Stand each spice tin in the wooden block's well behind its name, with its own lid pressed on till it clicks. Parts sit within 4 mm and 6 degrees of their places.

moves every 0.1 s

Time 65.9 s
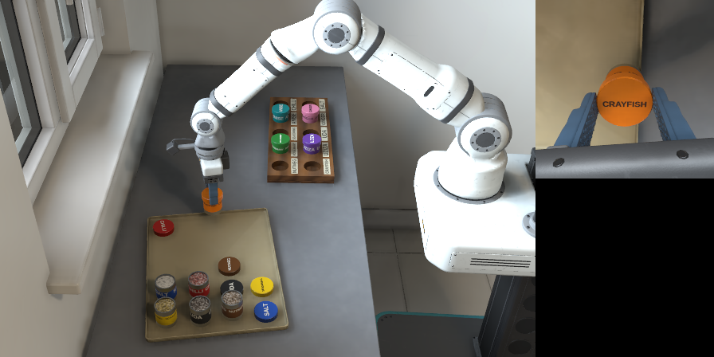C538 R468776591499600500481500598052e538656583

R546493535500503499500
R547495535500503500500
R547498536500503499500
R547499536500503499500
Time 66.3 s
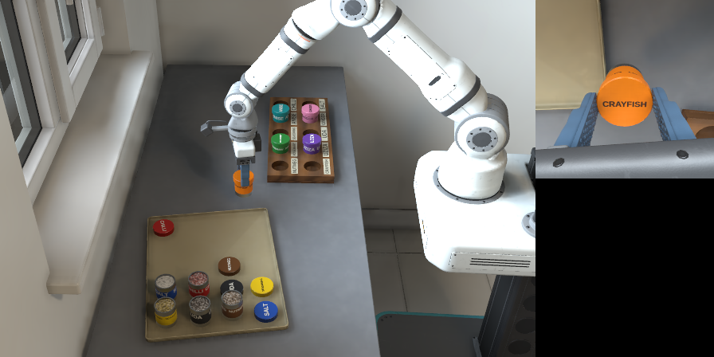C538 R488774606500600500485500599052e548646592

R547499536500503499500
R547499536500503500500
R546499536500503500500
R546500535
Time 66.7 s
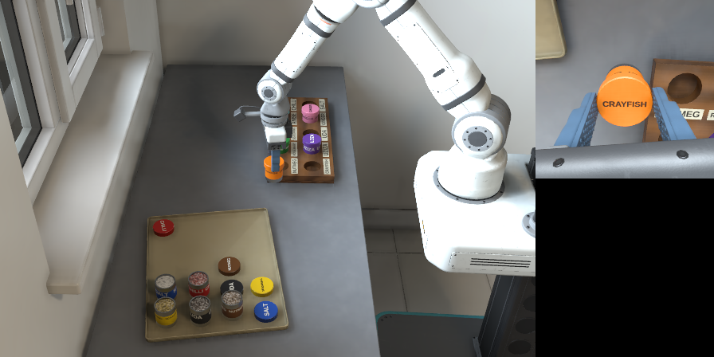C538 R507774621500600499490501599052e557640601

R546499535501502499500
R545499534501503499500
R538499529500503500500
R530500523500502500500
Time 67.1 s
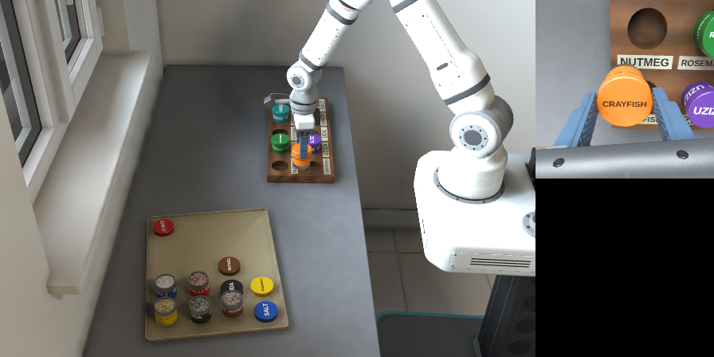C538 R525774635500600500493500600052e566636609

R519500516
R512500509
R505500504
hold
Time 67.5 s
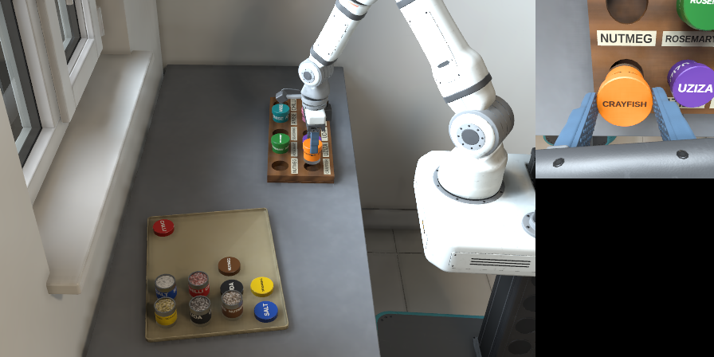C538 R531774640500600500494500600052e569635612

R500499500
hold
hold
hold
R501507500
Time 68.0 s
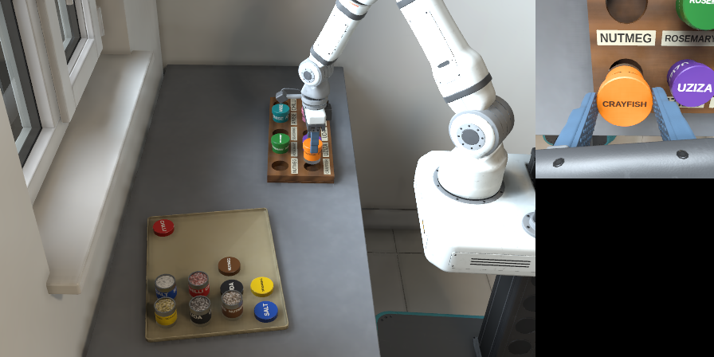C538 R531774640500600500494500600052e569635612

R502513501500501500500
R502514501
R501512501
R501512500
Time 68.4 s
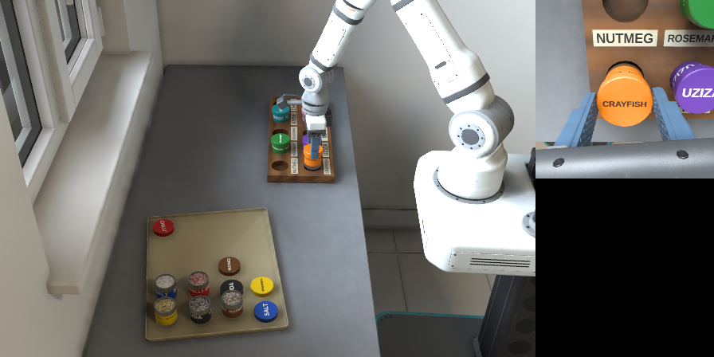C538 R532780640500600500495500600052e566639614

R500512500
R500510500
R500508500
R500504500
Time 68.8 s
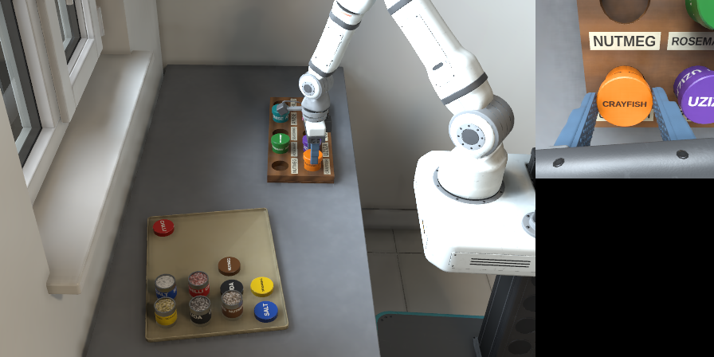C538 R532784640500600500495500600052e564641616

hold
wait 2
R500500500500500500514
R500499500
hold
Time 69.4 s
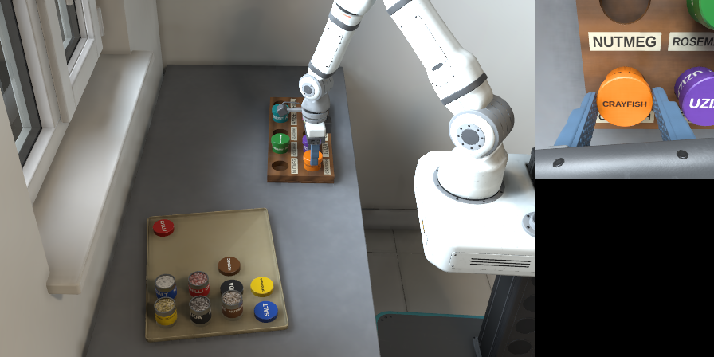C538 R532784640500600500495500600053e564642616

hold
hold
hold
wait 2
R500489500
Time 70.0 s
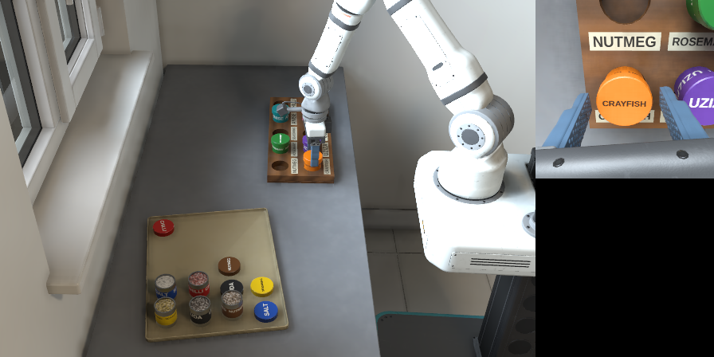C538 R532784640500600500495500600066e564642616

R499480498
R494480489500501500500
R488488477500504500500
R479495464500506500500
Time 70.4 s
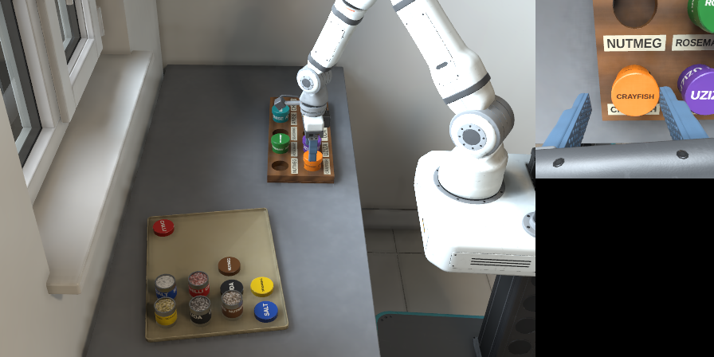C538 R529777635500600500497500600066e566637610

R474499454500507500500
R471500450500508500500
R471500449500508500500
R471500449499508500500
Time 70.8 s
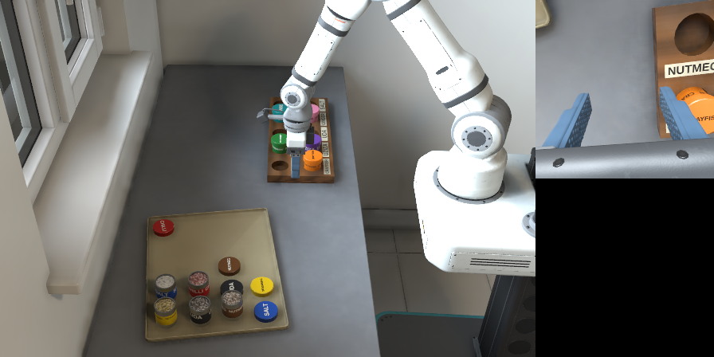C538 R518777615500600501508499600066e559637598

R471500449499508500500
R470500449500508500500
R470500449500508500500
R471500449499508501500
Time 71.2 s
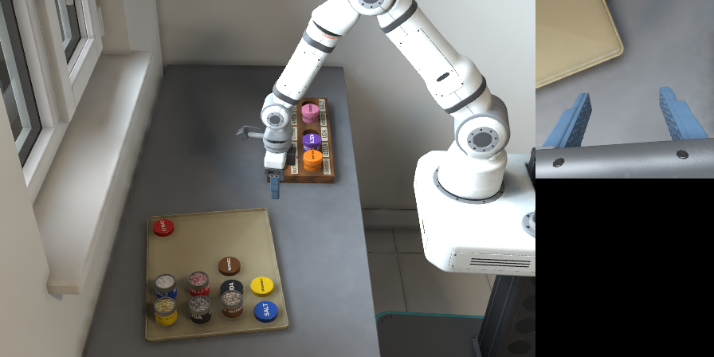C538 R507777597501600501518499598066e553639585

R471500449499508501500
R471500449500508500500
R470501449500508500500
R471503449499508501500
